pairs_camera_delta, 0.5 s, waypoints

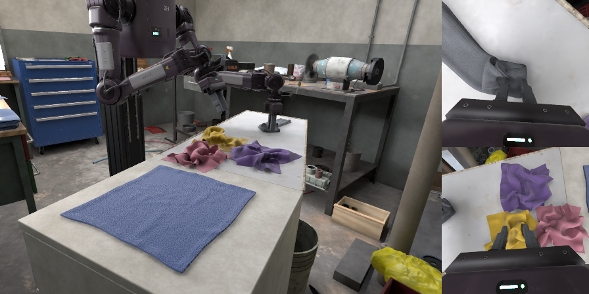R 6 -146 1035, 39 91 11, -44 29 -85, 33. L 235 -93 1277, -4 94 34, 14 34 -93, 25. Base. Camera 1160, 4 -94 -34

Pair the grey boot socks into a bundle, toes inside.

R: position x=+0 y=+0 z=+0 | L: position x=+0 y=+2 z=+1 rotation rx=+0.1 ry=+0.0 rz=+0.0 grip=-3 | base forward=+0 left=+0 turn_left=+0.0
